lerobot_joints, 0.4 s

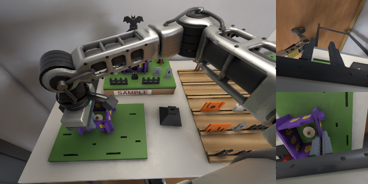R joints 86 4 -94 103 -95 87 24, 325 62 74, 0 0 -100, -97 26 0, 4. L joints 117 89 -106 118 95 -99 -76, 331 400 167, 0 0 -100, 97 -26 0, 34. Torso joints 349. Base. Head -17 50. Camera 113 -23 437, 61 -19 -77, -29 -96 0
{"right_j1.pos": 86.4, "right_j2.pos": 4.4, "right_j3.pos": -94.1, "right_j4.pos": 102.6, "right_j5.pos": -94.6, "right_j6.pos": 86.6, "right_j7.pos": 23.5, "right_grip.pos": 4, "left_j1.pos": 116.7, "left_j2.pos": 89.4, "left_j3.pos": -106.0, "left_j4.pos": 117.9, "left_j5.pos": 95.0, "left_j6.pos": -99.3, "left_j7.pos": -76.0, "left_grip.pos": 31, "t1.pos": 348.5, "forward.pos": 0.0, "left.pos": 0.0, "turn_left.pos": 0.0, "pan.pos": -17.0, "tilt.pos": 50.1}

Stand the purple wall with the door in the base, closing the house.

{"right_j1.pos": 86.3, "right_j2.pos": 4.4, "right_j3.pos": -94.2, "right_j4.pos": 102.6, "right_j5.pos": -94.7, "right_j6.pos": 86.5, "right_j7.pos": 23.5, "right_grip.pos": 22, "left_j1.pos": 116.6, "left_j2.pos": 89.4, "left_j3.pos": -106.0, "left_j4.pos": 117.9, "left_j5.pos": 95.0, "left_j6.pos": -99.3, "left_j7.pos": -76.1, "left_grip.pos": 31, "t1.pos": 348.5, "forward.pos": -0.1, "left.pos": 0.0, "turn_left.pos": 0.0, "pan.pos": -17.0, "tilt.pos": 50.0}
